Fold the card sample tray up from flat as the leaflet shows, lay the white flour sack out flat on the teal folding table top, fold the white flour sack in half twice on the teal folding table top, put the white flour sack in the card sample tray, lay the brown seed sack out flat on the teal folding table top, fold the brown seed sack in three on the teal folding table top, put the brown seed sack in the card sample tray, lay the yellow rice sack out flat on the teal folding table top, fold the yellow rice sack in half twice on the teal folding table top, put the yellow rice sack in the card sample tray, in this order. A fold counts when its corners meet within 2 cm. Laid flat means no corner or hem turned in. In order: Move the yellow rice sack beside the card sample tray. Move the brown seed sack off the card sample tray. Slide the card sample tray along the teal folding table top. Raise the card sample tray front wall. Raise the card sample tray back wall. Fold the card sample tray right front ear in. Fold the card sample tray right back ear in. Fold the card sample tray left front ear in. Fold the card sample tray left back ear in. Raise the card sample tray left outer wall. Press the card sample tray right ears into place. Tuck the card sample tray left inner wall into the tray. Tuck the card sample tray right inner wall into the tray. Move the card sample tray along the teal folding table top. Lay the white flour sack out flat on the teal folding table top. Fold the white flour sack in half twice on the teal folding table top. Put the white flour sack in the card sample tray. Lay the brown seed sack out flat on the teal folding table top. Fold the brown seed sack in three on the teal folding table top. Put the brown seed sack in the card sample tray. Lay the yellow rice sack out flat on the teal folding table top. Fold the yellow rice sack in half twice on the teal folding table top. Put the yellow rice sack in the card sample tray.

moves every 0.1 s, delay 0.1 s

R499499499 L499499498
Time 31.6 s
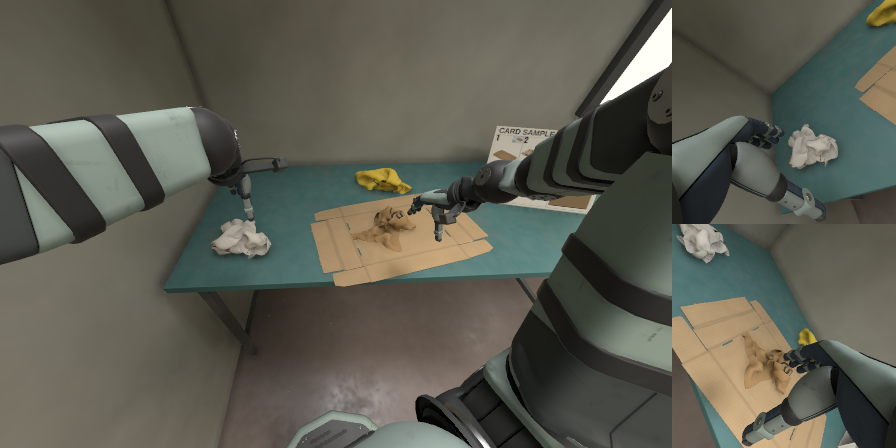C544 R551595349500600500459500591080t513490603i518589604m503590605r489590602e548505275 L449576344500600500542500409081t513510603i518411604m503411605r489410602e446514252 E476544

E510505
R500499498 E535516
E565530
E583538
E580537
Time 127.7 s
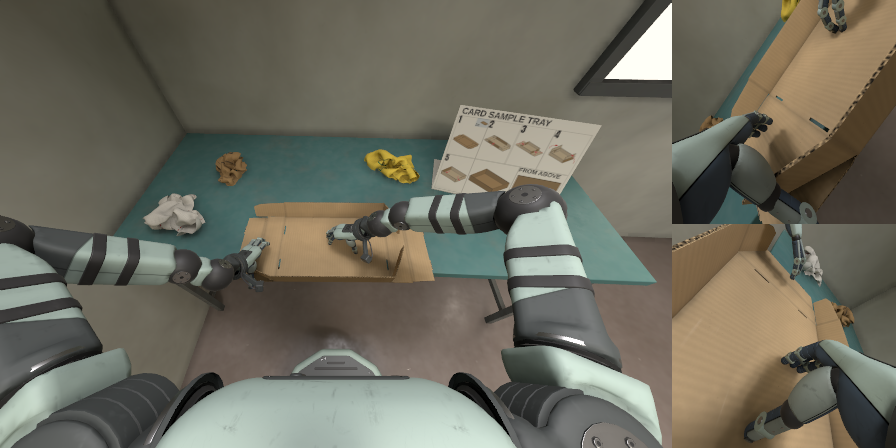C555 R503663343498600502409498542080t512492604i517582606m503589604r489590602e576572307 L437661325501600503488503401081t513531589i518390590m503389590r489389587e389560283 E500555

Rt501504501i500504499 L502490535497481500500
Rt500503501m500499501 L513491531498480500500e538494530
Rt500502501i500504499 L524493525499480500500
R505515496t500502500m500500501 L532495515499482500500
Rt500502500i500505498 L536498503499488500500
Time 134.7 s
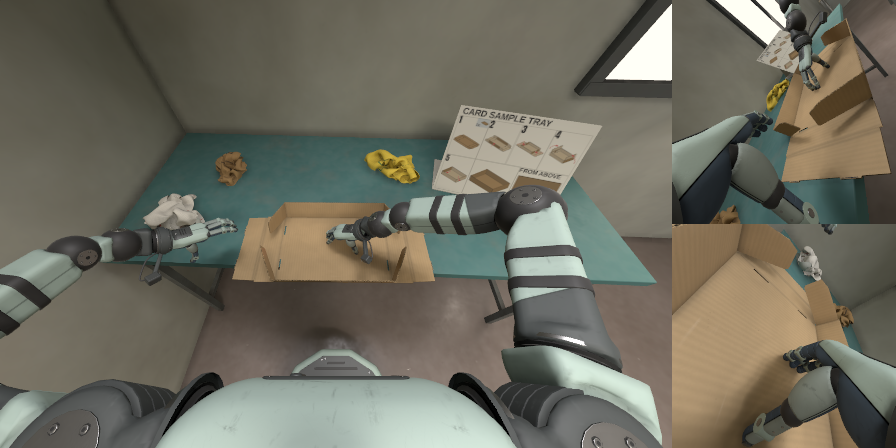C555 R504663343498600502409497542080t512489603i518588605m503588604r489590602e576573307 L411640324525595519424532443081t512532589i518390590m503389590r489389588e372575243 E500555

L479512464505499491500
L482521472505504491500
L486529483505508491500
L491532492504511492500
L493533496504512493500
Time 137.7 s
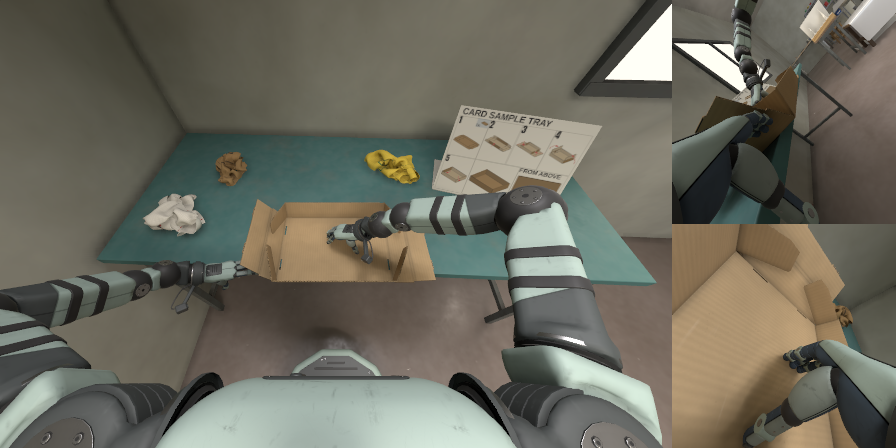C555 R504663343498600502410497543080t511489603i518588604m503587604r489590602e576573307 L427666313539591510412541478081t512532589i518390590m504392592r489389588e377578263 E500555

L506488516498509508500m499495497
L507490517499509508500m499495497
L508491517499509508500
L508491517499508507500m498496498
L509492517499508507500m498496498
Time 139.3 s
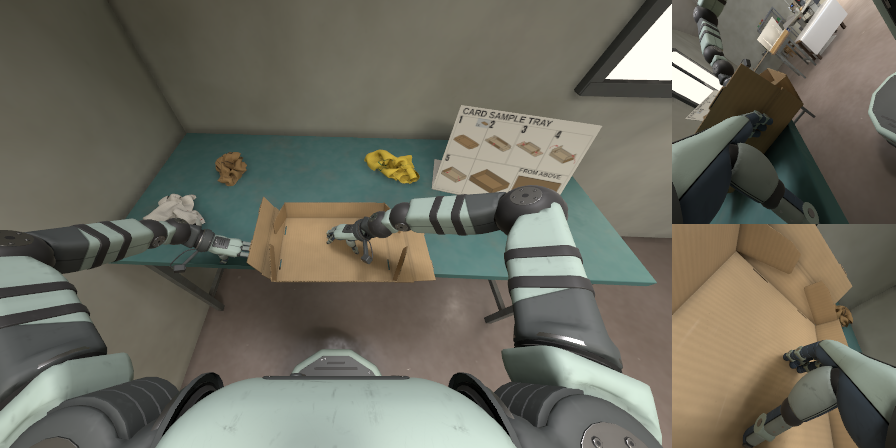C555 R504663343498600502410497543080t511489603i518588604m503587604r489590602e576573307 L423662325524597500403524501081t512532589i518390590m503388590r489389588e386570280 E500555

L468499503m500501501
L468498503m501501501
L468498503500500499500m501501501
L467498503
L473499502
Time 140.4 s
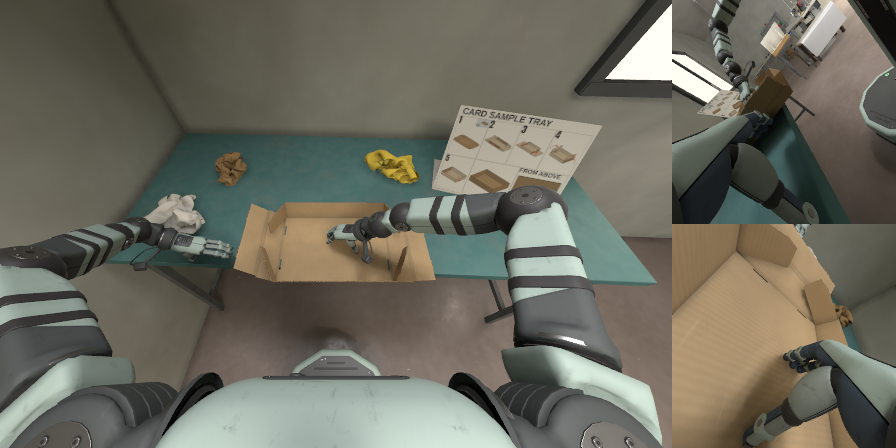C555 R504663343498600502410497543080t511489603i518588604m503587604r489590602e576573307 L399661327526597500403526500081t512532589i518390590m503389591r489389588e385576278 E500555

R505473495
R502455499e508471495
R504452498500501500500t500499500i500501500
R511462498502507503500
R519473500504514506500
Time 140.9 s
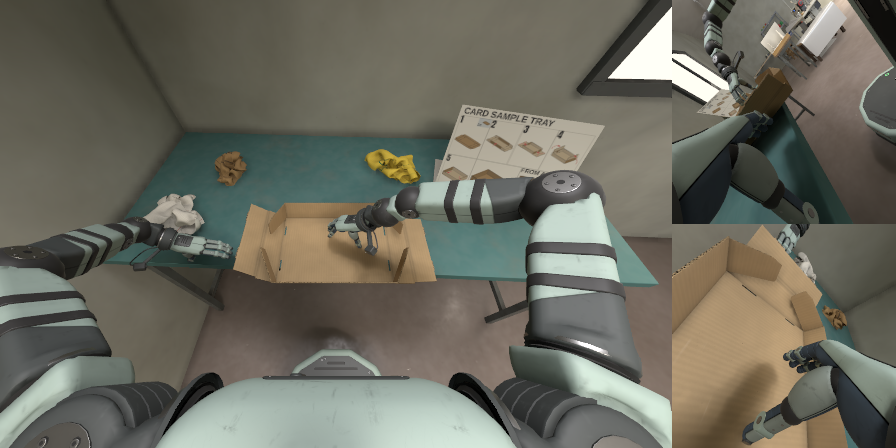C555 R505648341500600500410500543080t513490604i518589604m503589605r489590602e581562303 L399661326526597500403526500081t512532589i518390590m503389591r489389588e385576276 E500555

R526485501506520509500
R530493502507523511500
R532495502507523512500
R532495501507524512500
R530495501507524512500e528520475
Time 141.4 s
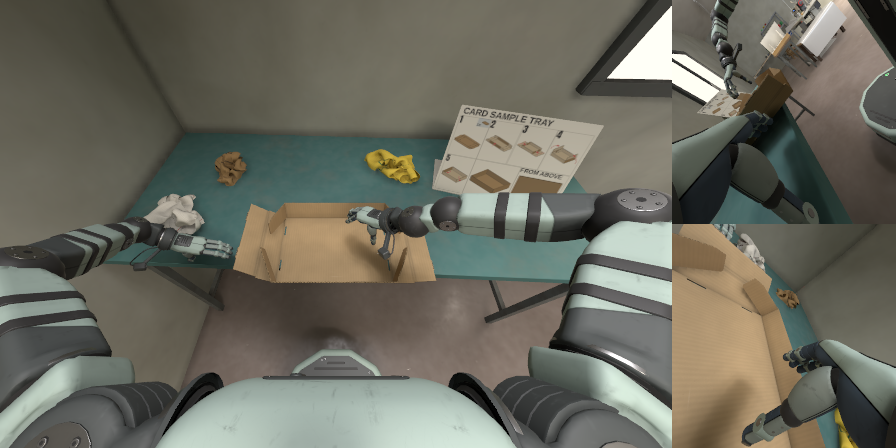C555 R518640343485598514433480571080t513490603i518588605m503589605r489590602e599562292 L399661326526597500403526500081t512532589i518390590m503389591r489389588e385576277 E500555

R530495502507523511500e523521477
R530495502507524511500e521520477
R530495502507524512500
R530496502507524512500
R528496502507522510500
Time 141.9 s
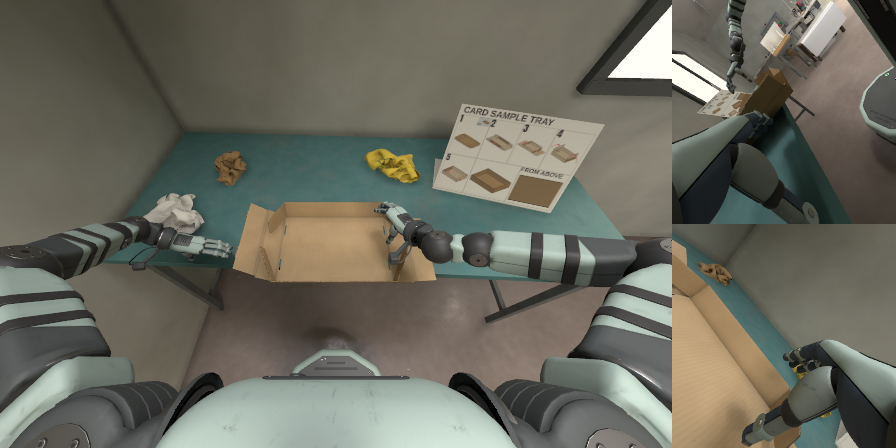C555 R535636345476590536477459588080t513489603i518588605m503589605r489590602e612572279 L399660326526597500403526500081t512532589i518390590m503389591r489389588e385575277 E500555

R518498500504514506500
R507500499
hold
hold
R500499499
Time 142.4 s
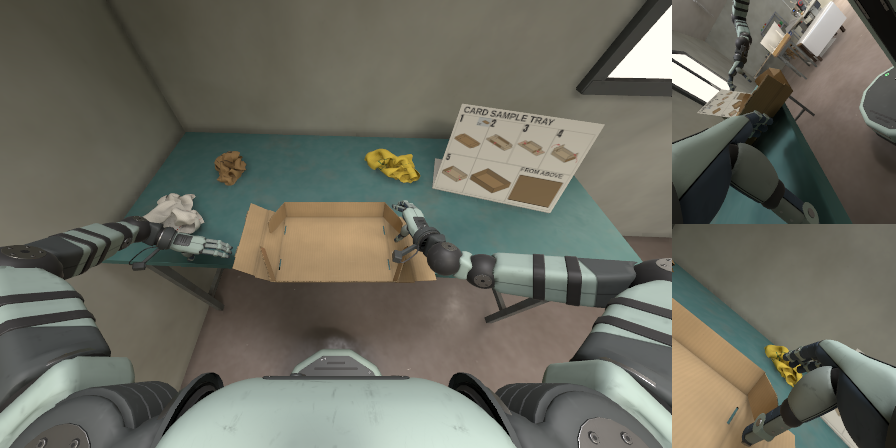C555 R543635346476585547500452588080t513489603i518588605m503589605r489590602e614576275 L399660326526597500403526500081t512532589i518390590m503389591r489389588e385575277 E500555

hold
Rt504502501i500503499m500501500
Rt529520501i501507497m500507499r500502499
Rt548546491i502520489m500518495r499510496
Rt544568474i504526483m500527490r498520490
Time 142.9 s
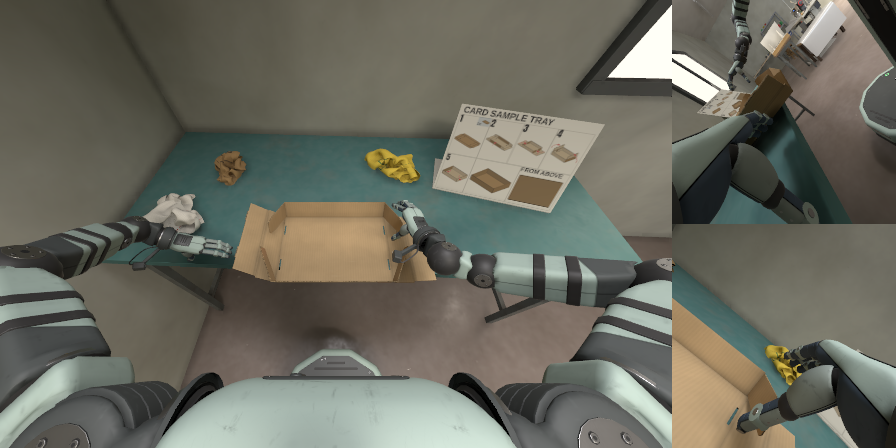C555 R543635346476585547500452588080t531499605i519592603m503594605r489592602e614576275 L399660326526597500403526500081t512532589i518390590m503389591r489389588e385575277 E500555

Rt513575461i503524481m500526487r497523487
Rt489555468i502513488m500520486
Rm500510491r498508493
Rt488511495i501503496m500506494r499504495
Rt493504498r499504495
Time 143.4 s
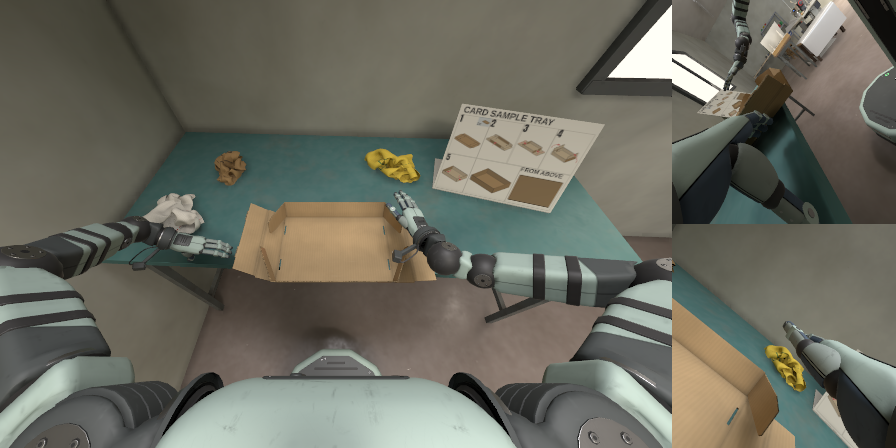C555 R543635346476585547500452588027t553583565i522619584m503627588r486617587e614576275 L399660326526597500403526500081t512532589i518390590m503389591r489389588e385575277 E500555

R500506503501502500500t495503500r499504495
R499516510500505500500
R498523515500507500500
R498524517500508500500t500501499
R499523513500507500500t500501499
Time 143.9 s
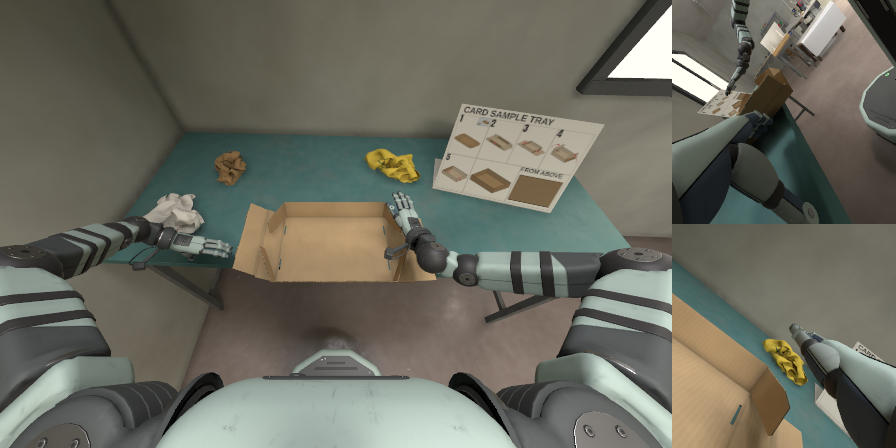C555 R542642351480585548507452587025t547587564i523620581m503629586r485621582e610580281 L399660326526597500403526500081t512532589i518390590m503389591r489389588e385575277 E500555

R500520507500505500500
R500517500
R500515496501501500500t501500500
R501515493e494514501
R501514493e495512500
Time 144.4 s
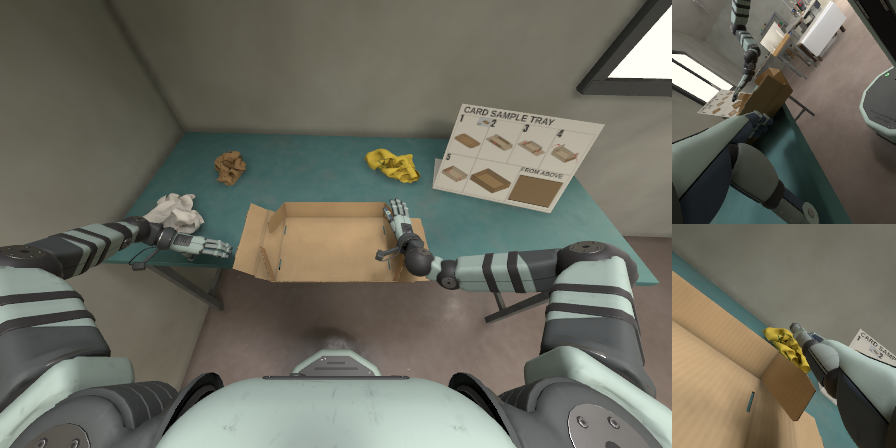C555 R542652353483585550512452587025t548587563i523620581m503629586r485621582e603586288 L399660326526597500403526500081t512532589i518390590m503389591r489389588e385575277 E500555

R501513494
R500512494t499501500
R500512494
R501512494
R501512495
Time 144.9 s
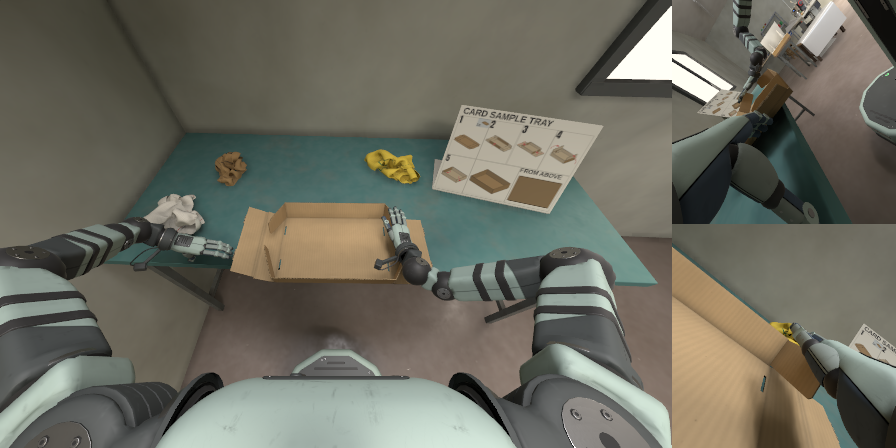C555 R542660351483585549512452587025t547587562i523620581m503629586r485621582e601592288 L399661326526597500403526500081t512532589i518390590m503389591r489389588e385576277 E500555

R501513495r500501500
R501511496
R500507497501500501500
Rm500499501r501499501
R500505498r501498502
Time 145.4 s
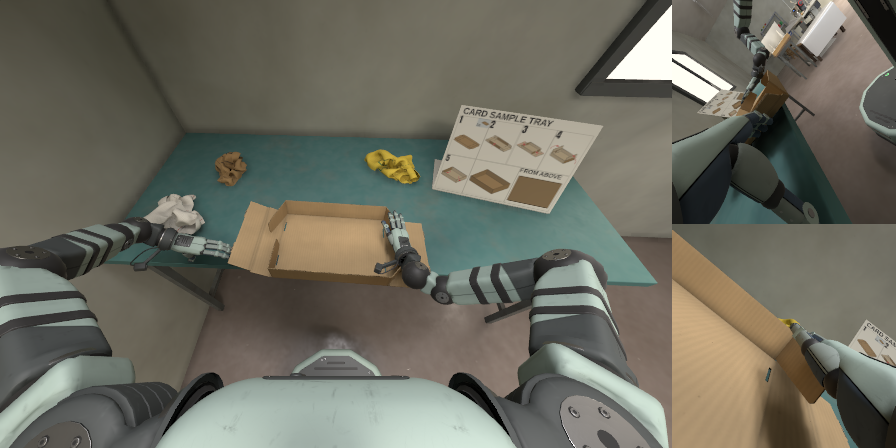C555 R542663349483586549512453587025t547587562i523620581m504630585r485623581e599594288 L399661326526597500403526500081t512532589i518390590m503389591r489389588e385576277 E500555

hold
R500506498501501501500r500500499
R500508497499501501500r500501499
R500509497498500500500
R500510497497500500500m500498503
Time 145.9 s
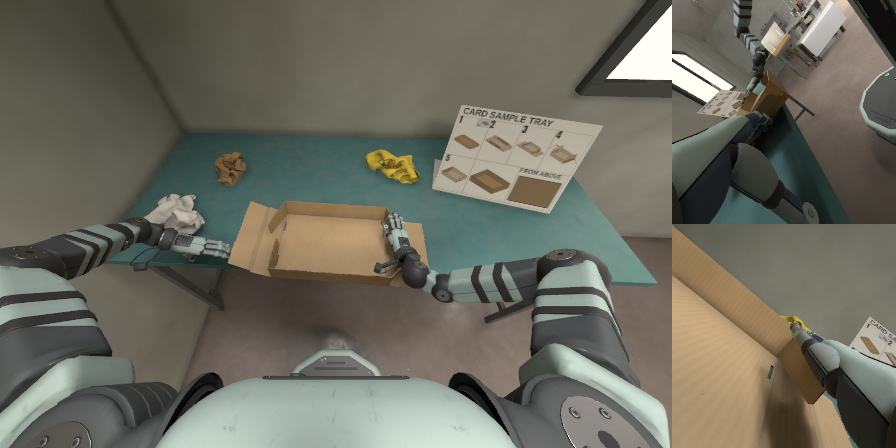C555 R542664349483587546512456589025t547587562i523620581m503630584r485622582e600593288 L399661326526597500403526500081t512532589i518390590m503389591r489389588e385576277 E500555

R500510497497500501500
R500511496496500501500
R500512496496500500500m501495506
R501512496496501500500i497500501
R501510497498501501500m501497503
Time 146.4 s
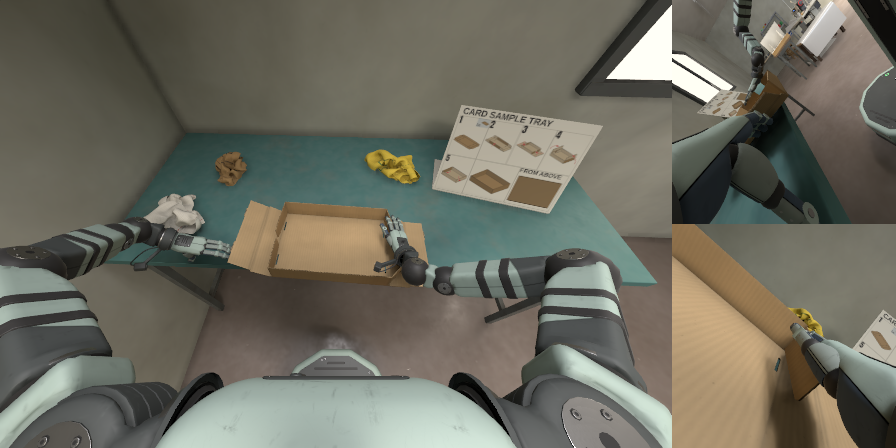C555 R542667348483591537511465593025t547587562i525621581m504628587r485622582e602591287 L399661326526597500403526500081t512532589i518390590m503389591r489389588e385576277 E500555

R502508498500501501500i496499501
Ri496498502
R502505499m500501499
Ri496500500
Rm500502498
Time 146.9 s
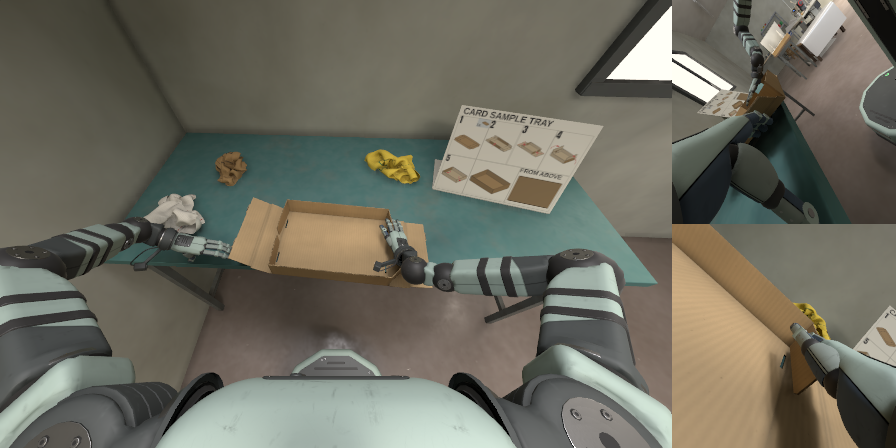C555 R542668347484593534512468594023t547587562i523620582m504627588r485622582e603591287 L399661326526597500403526500081t512532589i518390590m503389591r489389588e385576277 E500555

hold
Rm500501498
Rm500501498
Ri498500500 B500501499
R503504500m499500500 B500503498
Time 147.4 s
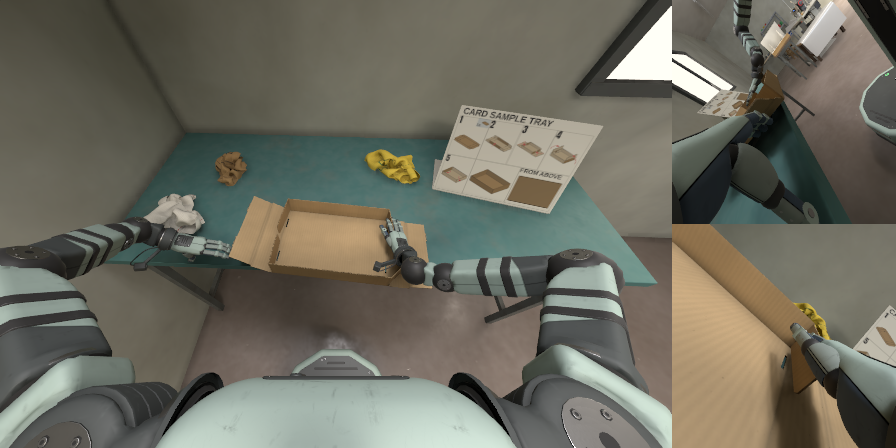C555 R542668347484593534512468594024t547587562i522620581m504629585r485622582e602591287 L399661326526597500403526500081t512532589i518390590m503389591r489389588e385576277 E500555

R504504500503499501500i499500500 B500505496
R504504501 B500507495
R505504501502499502500 B500509494
R505504502502498502500m501500501 B501511493
R506504502503498501500 B501513491
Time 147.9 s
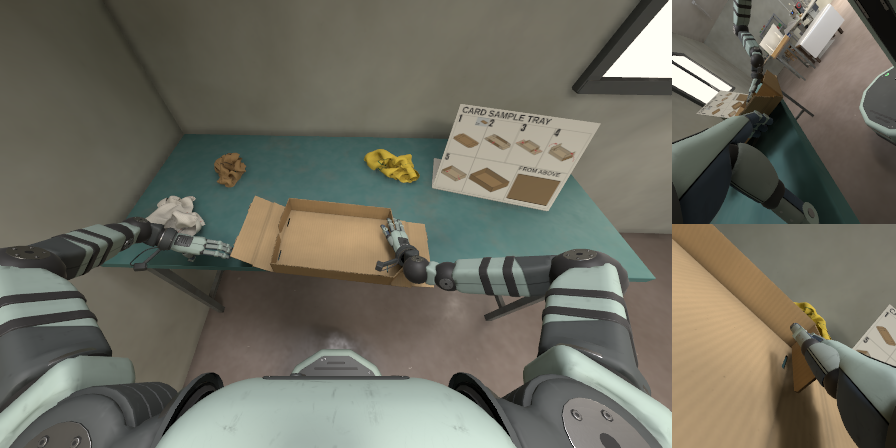C555 R543668347483593533510468594025t547587562i521621581m503628586r485622582e603590287 L399661326526597500403526500081t512532589i518390590m503389591r489389588e385576277 E500555

R507504503503498501500m501500500 B500514490
R507504503503498502500i501500500m500501499 B500514490
R507504503503498502500 B501515490
R507504503503498501500 B501515489
R507504503503498501500m500498502 B501516489
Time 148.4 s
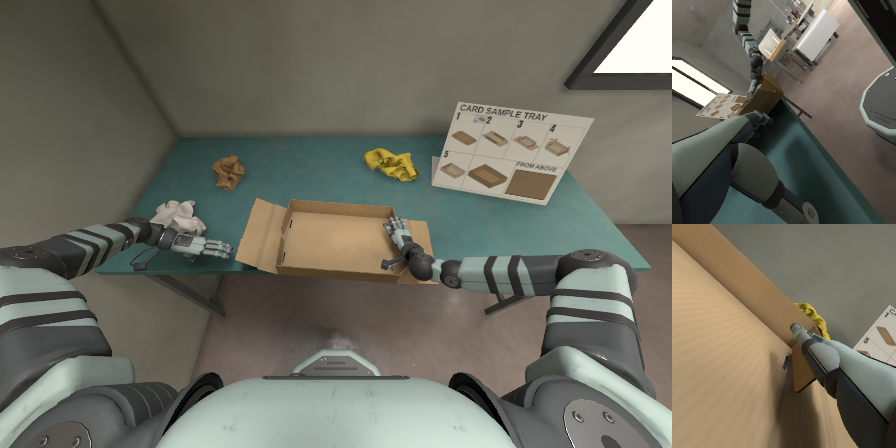C555 R546668349482593533507468594025t547587562i522621581m504630585r485622582e605589286 L399661326526597500403526500081t512532589i518390590m503389591r489389588e386576277 E500555

R507504503502498501500m500499501 B501516489
R507504503502498501500 B501516489
R506503503503498502500e502506496 B500514490
R506503502502498502500 B500514490
R506504501502498501500 B500513491
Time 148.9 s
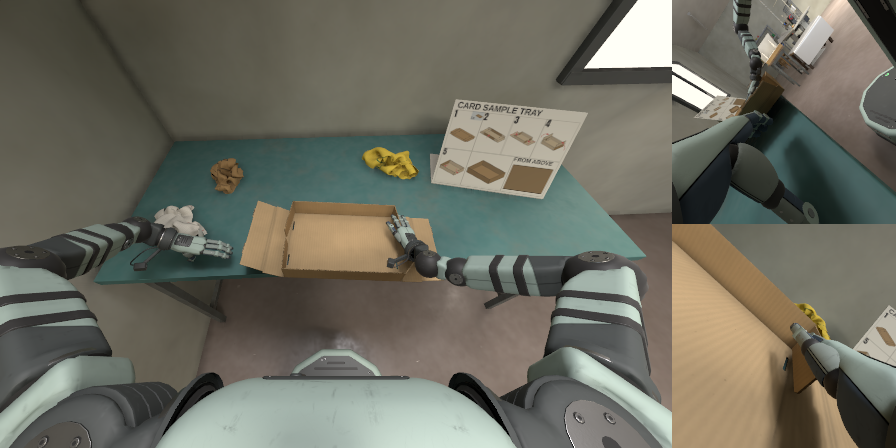C555 R549668351480592533503467595025t547587562i522621581m504629586r485622582e607588285 L399661326526597500403526500081t512532589i518390590m503389591r489389588e386576277 E500555

R505502502 B501511492
R505502502502499501500 B501510493
R505502502501499501500 B500508494
B500506495
R503501500500499501500 B500504497
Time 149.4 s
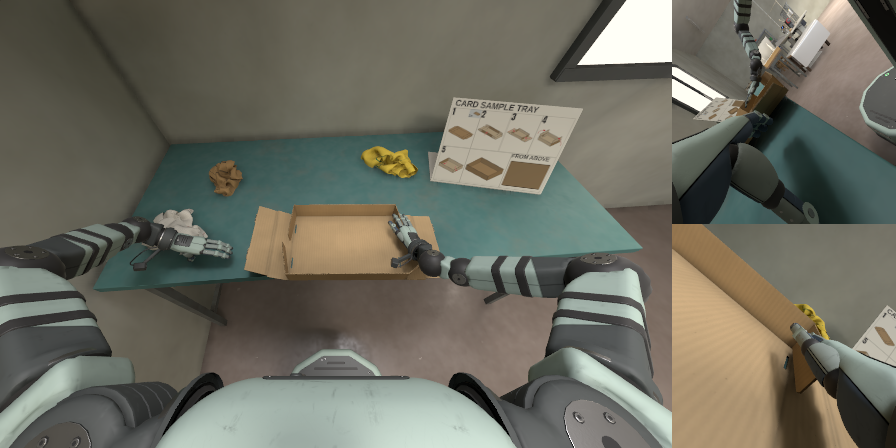C555 R551668352479592533501466594025t547587562i522621581m504629586r485622582e607588283 L399661326526597500403526500081t512532589i518390590m503389591r489389588e385576277 E500555

B500503499
hold
hold
hold
R501500499
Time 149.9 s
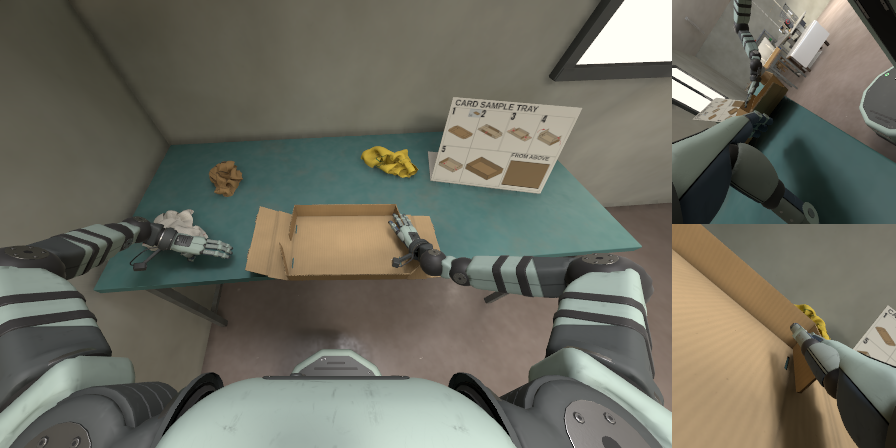C555 R551668352478592533500466594025t547587562i522621581m504629586r485622582e607588283 L399661326526597500403526500081t512532589i518390590m503389591r489389588e385576277 E500555

R502500499
hold
hold
R502500499
R503501499
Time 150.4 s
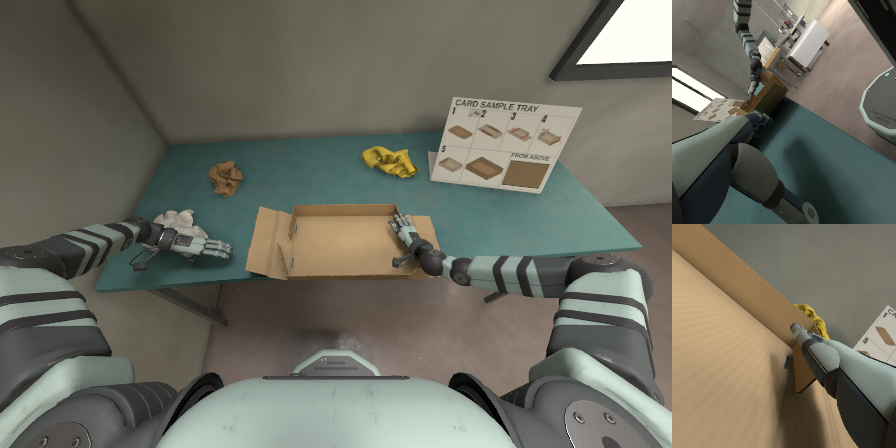C555 R551668352478592533500466594025t547587562i522621581m504629586r485622582e607588283 L399661326526597500403526500081t512532589i518390590m503389591r489389588e385576277 E500555

hold
hold
hold
hold
L517489498500499500500
L533481497500498500500
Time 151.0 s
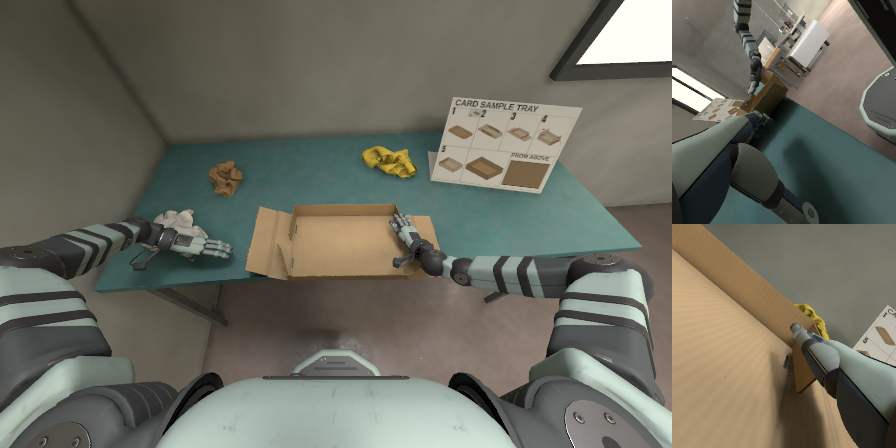C555 R551668352478592533500466594025t547587562i523621581m504629586r485622582e607587283 L400661326526597500403526500081t512532589i518390590m503389591r489389588e385576277 E500555

L536482497500498500500
L531488497
L527494498500499500500
L525498499
L525499500
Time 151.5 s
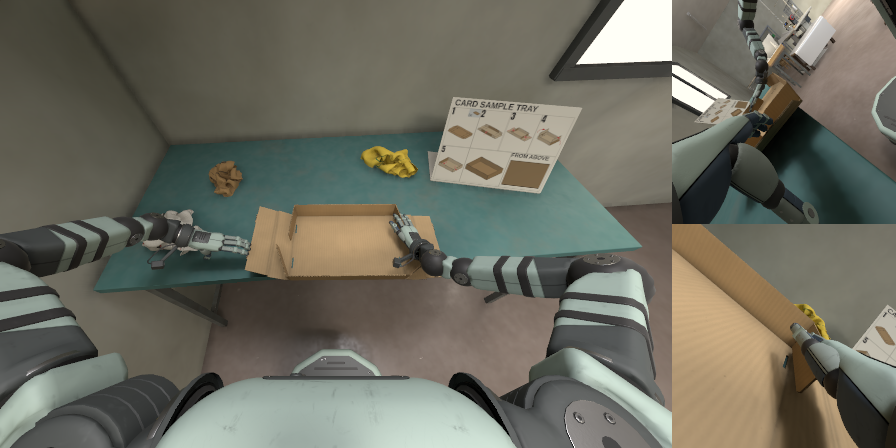C555 R551668352478592533500466594025t547587562i523621581m504629586r485622582e607588283 L416654326526597501403526497081t512532589i518390590m503389591r489389588e384566275 E500555

L525499500
L525499499
L524498499
L523496499
Ri499500500 L521494499500500501500
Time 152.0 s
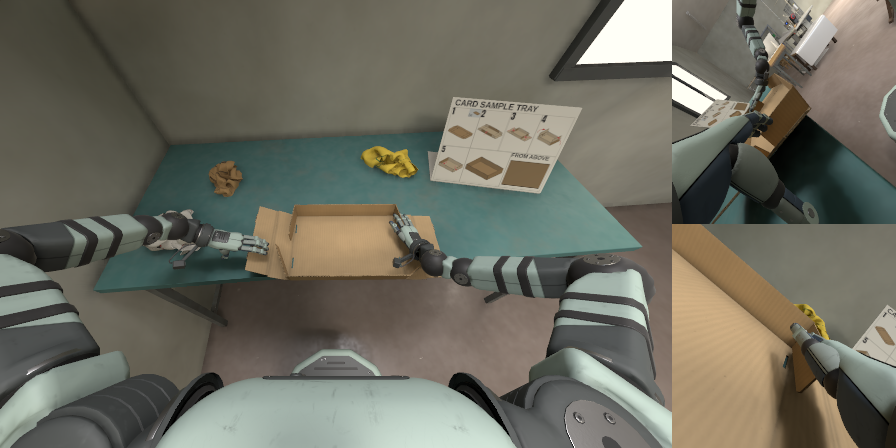C555 R551668352478592533500466594025t547587562i523621581m504629586r485622582e607588283 L430654326526597501403526498081t512532589i518390590m503389591r489389588e385564277 E500555

L519492499500500502500e503495503
L519490499500500503500e502493501
L518489499500500503500
L517489499500500502500
L511493499
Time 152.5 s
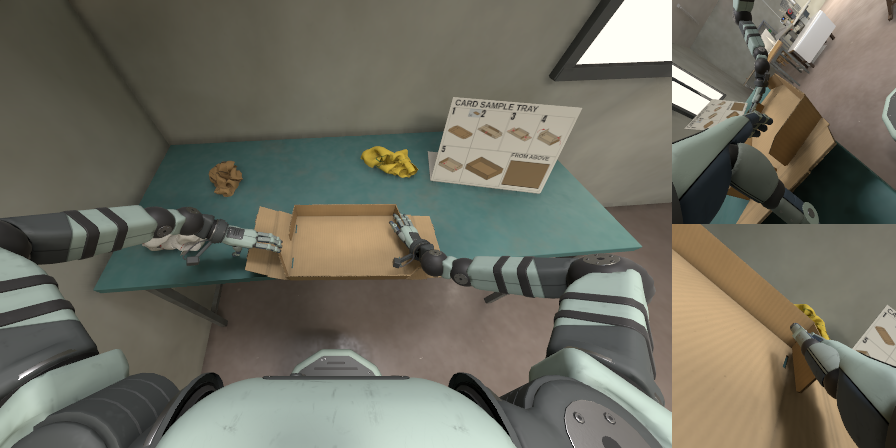C555 R551668352478592533500466594025t547587562i523620581m504629586r485622582e607588283 L440650326521598500402521498081t512532589i518390590m503389591r489389588e387560279 E500555

Ri498500500
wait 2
Rm500501499
hold
Rm500499500 L500499498
hold
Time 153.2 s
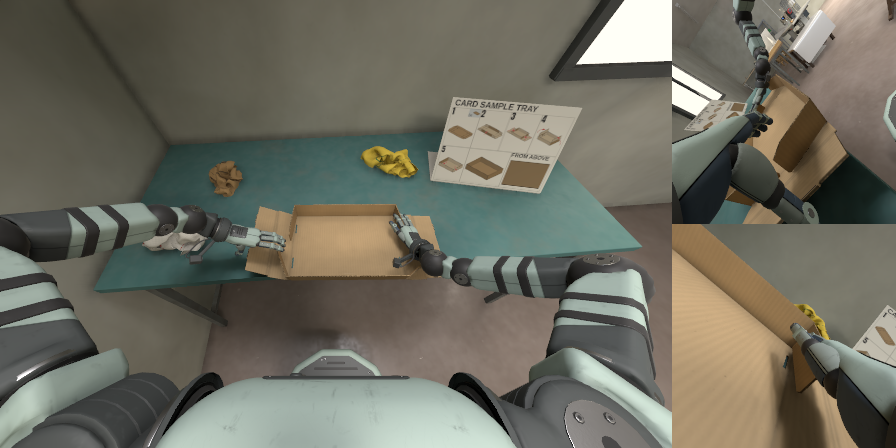C555 R551668352478592533500466594025t547587562i522620581m504630585r485622582e607588283 L441648326521598500402521498081t512532589i518390590m503389591r489389588e387559279 E500555

hold
Rm500501499
Ri499500499m500501500
L502499499500500501500t500498501i500501501m500502501r500503502
L506496499500500502500t500495504i500505504m500506504r500506505
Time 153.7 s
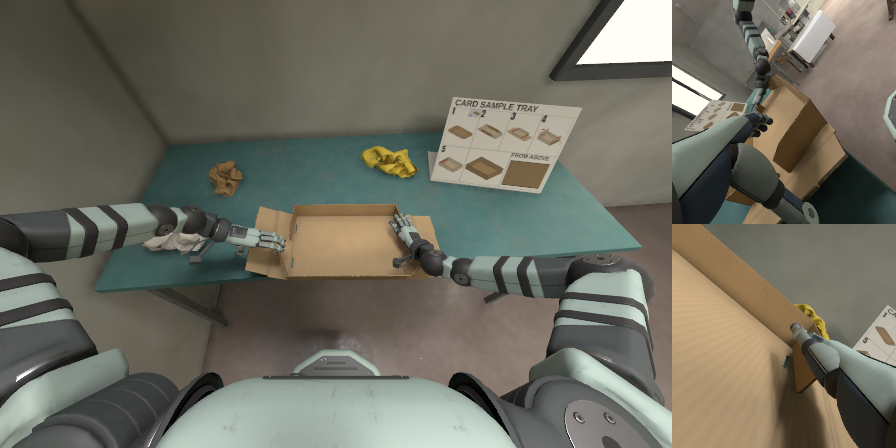C555 R551669352478592533500466594025t547587562i522620582m504630585r485622582e607588283 L441648326521598500402521497081t512532589i518390590m503389591r489389588e387559279 E500555

L510493499500500502500t500492507i500508507m500509507r500509507
Rm500499501 L513492498500500503500t500490508i500510508m500511508r500510508
Ri500501499 L513492498500500503500t500492506i500511508m500511508r500511507
L513493498500501503500t500494504i500511507m500511507r500511507
Rm500501498 L513493498501501503500t500495502i500511506m500511505r500511505
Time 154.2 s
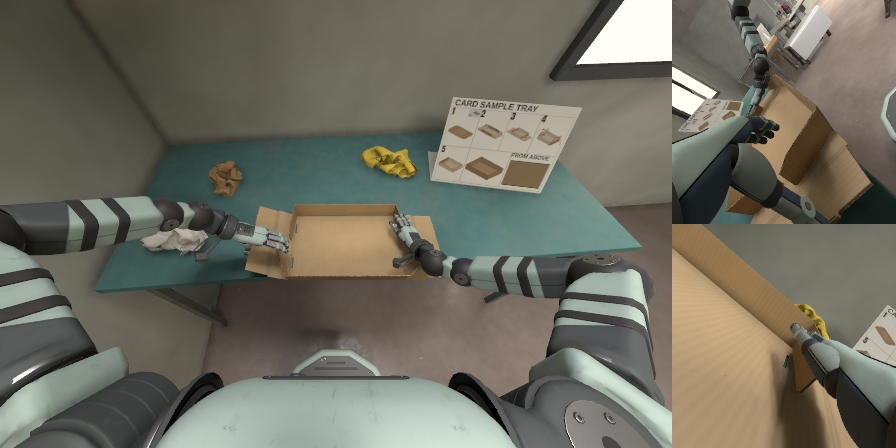C555 R551669352478592533500466594024t547587562i523620581m504628586r485622582e607588283 L447645326516599500401516498081t512521598i518403600m503403601r489403598e389556280 E500555

L514495499500500500500t500495502i500511504m500511503r500511503
Rm500500499 L514497499500500497500t500493503i500512502m500511501r500511501
L514499499500500496500t500493504i500510501m500510501r500511500
Ri499501500 L514499499500500496500t500493503i500508500m500510500r500511500
L514499499500500496500t500492502i500506500m500510500r500510500
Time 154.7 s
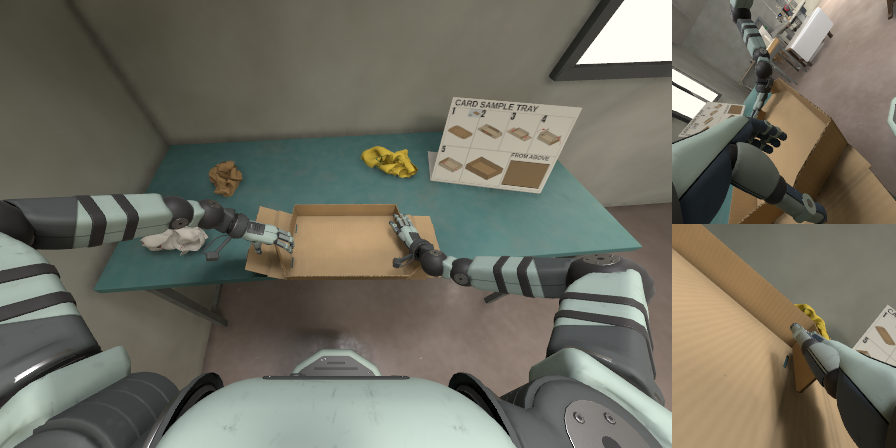C555 R551669352478592533500466594024t547587562i523620581m504628585r485622582e607588283 L454643326519598500402519498079t512512603i518420605m503420605r489420602e391555282 E500555

Ri498499501m500500501 L514500499500500496500t500490501i500506500m500505500r500505500
Ri499500500 L512502499500500496500t500489500i500506500m500505500r500504500
L509504499500500495500t500489500r500502500
Ri499500500 L507504500501500494500t500496500i500503500m500502500
L506504500501500494500t501482500i500511500m500506500
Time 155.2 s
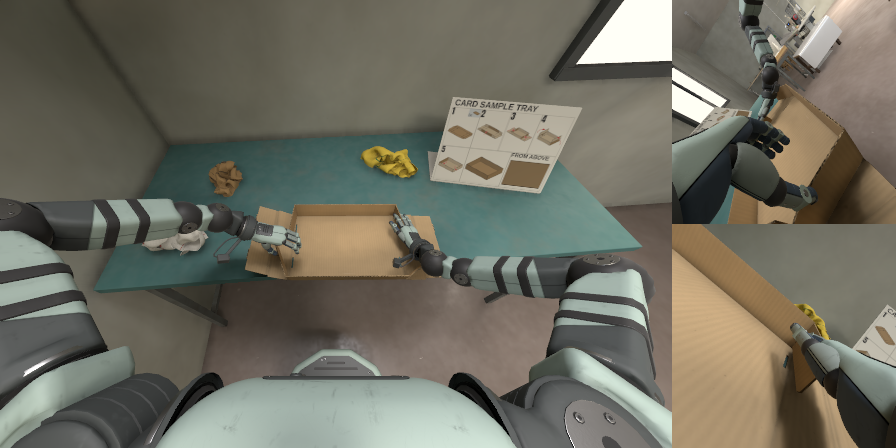C555 R551669352478592533500466594025t547587562i523622580m504629586r485622582e607588283 L461645326527596500404527498055t512496604i518429605m503429605r490429602e392559284 E500555

Ri499499501m500500499 L506505499500500495500t500498500i500500501m500501500
Ri499500500 L507505499500500495500t500494500i500501500m500501500
L507505501500500496500t500504500i500495500m500497500
L506506503500500497500
L506507504500499497500
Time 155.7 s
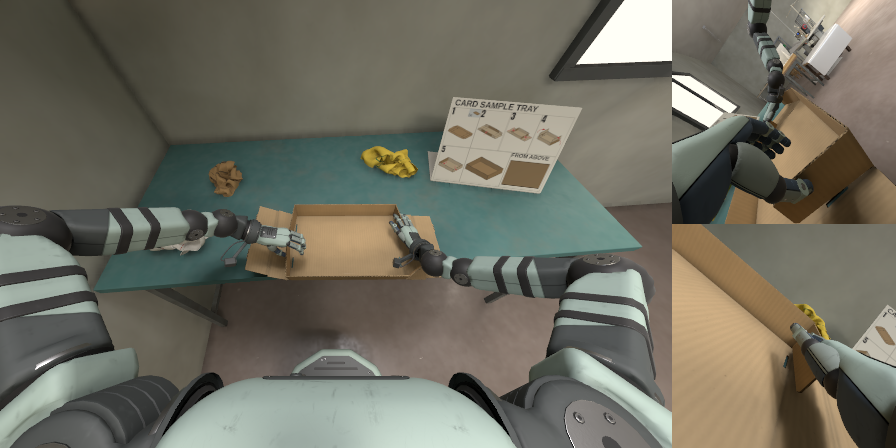C555 R551669352478592533500466594024t547587562i522620582m504628585r485622582e607588283 L465648327535594501406535499047t513490605i518431606m503430605r490429602e392564286 E500555

Rm500500501 L505506504
L503503502500500499500
L501501500
Ri499500499
hold
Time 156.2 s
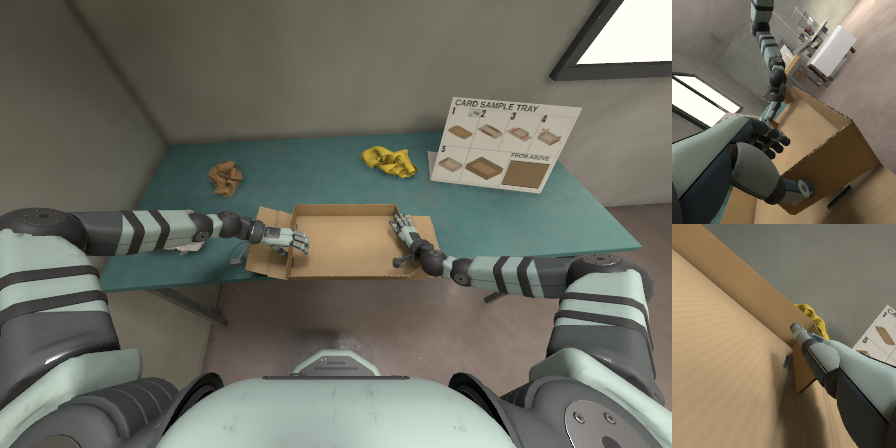C555 R551669352478592533500466594024t547587562i522620582m504628586r485622582e607588283 L466650328537593501407537498050t513492605i518430606m503429605r490429602e394568288 E500555

Rm500500499 L500497499
Ri499500500 L498484499
Ri499499500 L495471499
Ri499499501 L485471499500500503500
L474478500500500506500e490482485
Ri499501499 L463485501500500508500e490484484
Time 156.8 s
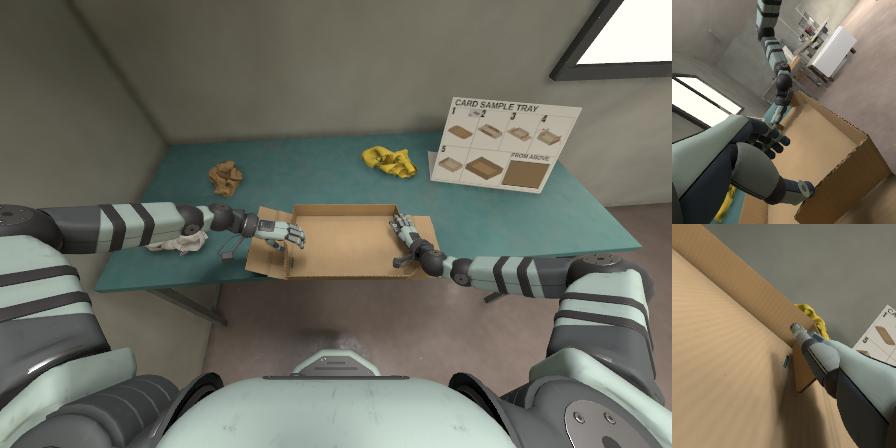C555 R551669352478592533500466594023t547587562i522618583m504628585r485622582e607588283 L463641328536593501407536498050t513492605i518430606m503429605r490429602e391561284 E500555

Ri499501500m500500501 L456490501500501510500e492483485
L453493502500501511500
L452495502500500511500
Ri500501499 L454501500500500508500
Ri500501498 L455508498500500505500
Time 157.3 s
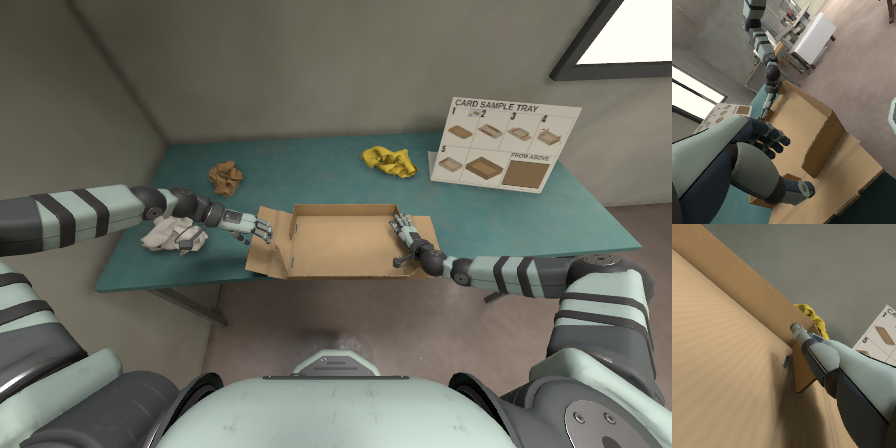C555 R551668352478592533500466594024t547587562i522620582m504629586r485622582e607588283 L439635329519598501402519498050t513492605i518430606m503429605r490429602e387552275 E500555

L455514497
Ri499501499m500500499 L455519497500500500500
L455521496500500499500
L459520495500501499500
L475512496500501499500
